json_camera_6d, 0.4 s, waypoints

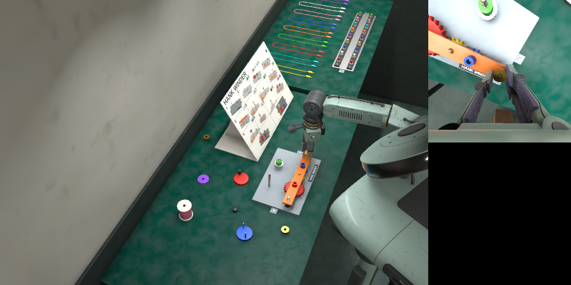R 361 33 1716, 6 69 73, -1 -73 69, 25. Base. Camera 1361, -6 -68 -73
{"arm": {"position": [0.361, 0.033, 1.716], "rotation": [-0.998, 0.053, 0.037, -0.013, -0.726, 0.687], "gripper": 0.025}, "base": [0.000, 0.000, 0.000]}

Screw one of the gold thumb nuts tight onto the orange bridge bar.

{"arm": {"position": [0.361, 0.033, 1.716], "rotation": [-0.972, 0.208, -0.111, -0.227, -0.699, 0.678], "gripper": 0.035}, "base": [0.000, 0.000, 0.000]}
